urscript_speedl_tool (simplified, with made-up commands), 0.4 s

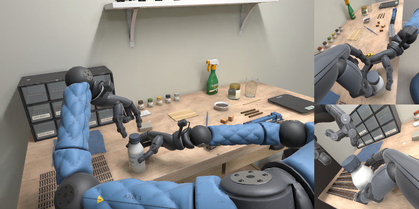R -91 429 607, -81 34 -48, -51 0 86, 65, tips 17 5 124, 27 87 125, 6 86 125, -16 86 121. L -102 336 609, 28 94 -20, -45 -6 -89, 35, tips 17 -11 124, 27 -81 125, 6 -44 75, -13 -40 66. Camera 498, -2 39 92, 100 5 0

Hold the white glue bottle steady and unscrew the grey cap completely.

right: speedl(in_tool([0.000, 0.000, 0.000, 0.00, 0.00, 0.00]), a=5)
right: rq_move(114)
right: set_thumb([0.000, 0.007, 0.000])
right: set_index([-0.001, -0.014, 0.000])
right: set_middle([0.000, -0.016, 0.000])
right: set_ring([0.001, -0.016, 0.000])
left: speedl(in_tool([-0.006, -0.009, 0.031, 0.00, 0.00, 0.00]), a=5)
left: rq_move(163)
left: set_thumb([0.000, 0.000, 0.000])
left: set_index([0.000, 0.000, 0.000])
left: set_middle([0.000, 0.000, 0.000])
left: set_ring([0.000, 0.000, 0.000])
